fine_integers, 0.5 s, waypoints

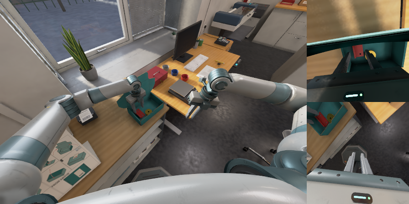R 404 -265 226, -3 19 -98, -22 -96 -17, 22. L 604 29 82, 0 0 -100, 58 -82 0, 60. Base. Head -9 52. Camera 130 -13 756, 61 -9 -79, -15 -99 0
40409,-26519,22559,-29401,3269,760,2165,60374,2921,8160,29932,9496,57,5979,0,0,0,-1499,9068

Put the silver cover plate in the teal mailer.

40400,-26504,22557,-29406,3271,758,2165,54160,10681,14454,30341,8242,-40,6976,9,0,0,-1494,9060
